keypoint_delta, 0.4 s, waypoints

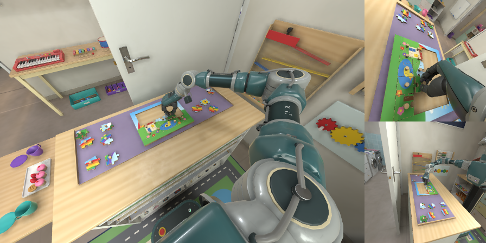R -64 494 448, 1 100 0, -100 1 -3, 3, tips 15 38 125, 24 55 125, 6 57 126, -10 41 60, -22 40 55. Base. Camera 541, 0 78 62, 100 0 0

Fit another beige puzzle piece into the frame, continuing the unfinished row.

R501504499495499501504499501t500506498i499498499m500497499r500500500l500500500 B500500500
